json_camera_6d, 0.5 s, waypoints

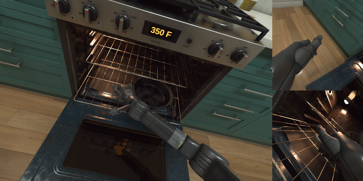R -89 24 743, -33 20 92, -23 -96 12, 0, tips 56 102 75, 22 46 72, 5 45 73, -11 40 73, -29 56 80. L -417 161 292, 18 9 98, 94 27 -20, 0, tips 65 -96 80, 23 -81 105, 5 -84 111, -13 -79 106, -32 -68 91. Base. Head -28 22. Camera 695, 22 -65 -73
{"right": {"position": [-0.089, 0.024, 0.743], "rotation": [-0.915, 0.174, -0.363, -0.233, -0.965, 0.123], "gripper": 0.000, "thumb": [0.056, 0.102, 0.075], "index": [0.022, 0.046, 0.072], "middle": [0.005, 0.045, 0.073], "ring": [-0.011, 0.040, 0.073], "little": [-0.029, 0.056, 0.080]}, "left": {"position": [-0.417, 0.161, 0.292], "rotation": [0.283, -0.959, 0.034, 0.942, 0.271, -0.198], "gripper": 0.000, "thumb": [0.065, -0.096, 0.080], "index": [0.023, -0.081, 0.105], "middle": [0.005, -0.084, 0.111], "ring": [-0.013, -0.079, 0.106], "little": [-0.032, -0.068, 0.091]}, "base": [0.000, 0.000, 0.000], "head": [-0.484, 0.391]}

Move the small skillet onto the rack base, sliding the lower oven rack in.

{"right": {"position": [-0.093, 0.052, 0.706], "rotation": [-0.926, 0.234, -0.297, -0.280, -0.952, 0.126], "gripper": 0.000, "thumb": [0.064, 0.096, 0.079], "index": [0.022, 0.047, 0.067], "middle": [0.005, 0.048, 0.065], "ring": [-0.012, 0.046, 0.061], "little": [-0.030, 0.055, 0.079]}, "left": {"position": [-0.417, 0.162, 0.292], "rotation": [0.283, -0.959, 0.029, 0.942, 0.272, -0.198], "gripper": 0.000, "thumb": [0.065, -0.096, 0.080], "index": [0.023, -0.081, 0.105], "middle": [0.005, -0.084, 0.111], "ring": [-0.014, -0.078, 0.106], "little": [-0.032, -0.068, 0.091]}, "base": [0.000, 0.000, 0.000], "head": [-0.482, 0.391]}
